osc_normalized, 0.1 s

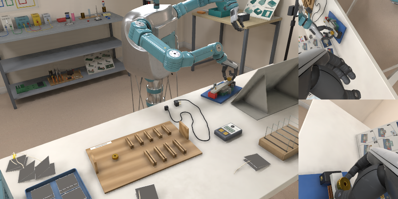R 539 -33 73, -1 0 -100, 88 47 0, 14, tips 17 27 124, 15 67 125, 7 45 70. L 496 368 271, 61 29 -73, 0 93 36, 22, tips 15 -28 124, 24 -65 125, 7 -66 125. Base. Camera 872 -1502 785, -46 74 -50, 87 50 -6

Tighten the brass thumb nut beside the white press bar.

[0.000, 0.000, 0.000, 0.000, 0.000, 0.000, 0.63, -0.032, 0.006, -0.001, 0.030, -0.005, -0.002, 0.000, 0.000, 0.000, 0.000, 0.000, 0.000, 0.000, 0.000, 0.000, 0.55, 0.000, 0.000, 0.000, 0.000, 0.000, 0.000, 0.000, 0.000, 0.000, 0.000, 0.000, 0.000]
